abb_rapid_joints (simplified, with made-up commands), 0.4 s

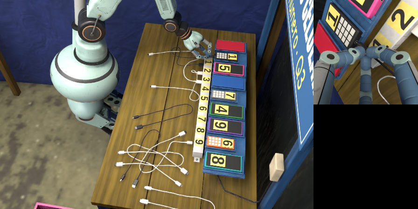R joints 1 22 133 -157 30 -8, 493 -59 85, 67 -21 -71, -68 22 -70, 2, tips 0 -10 146, 8 5 145, -8 4 145. Torso joints 243. Base. Camera 81 -1226 1232, 8 61 -78, 99 -15 -1
MoveAbsJ [1.2,22.1,132.9,-157.4,29.8,-7.9], v10, fine, tool0;
g_MoveTo 2.5;
Set_thumb [0.0,-9.6,145.5];
Set_index [8.0,4.6,144.9];
Set_middle [-7.7,4.5,145.1];
Set_torso [243.2];
Set_base [0.0,0.0,0.0];

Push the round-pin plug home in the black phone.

MoveAbsJ [0.8,22.4,132.7,-156.8,29.9,-8.1], v10, fine, tool0;
g_MoveTo 7.0;
Set_thumb [0.0,-11.3,146.5];
Set_index [9.9,6.2,146.4];
Set_middle [-9.6,6.0,146.5];
Set_base [-0.1,-0.2,0.0];
